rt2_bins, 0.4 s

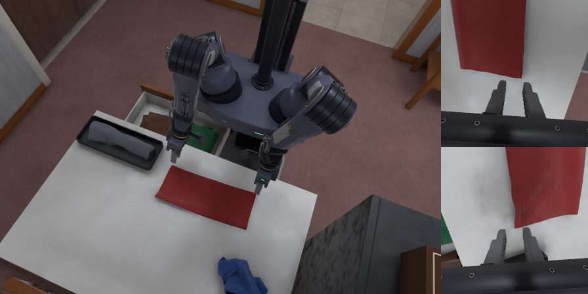R 351 -209 850, 35 -7 -93, 94 -1 35, 25. L 351 127 852, 34 0 -94, -94 -1 -34, 25. Base. Camera 804 98 1940, -45 -13 -88, -36 93 5

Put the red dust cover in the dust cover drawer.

0 136 123 149 138 150 114 191 136 136 147 126 152 143 186 128 128 128
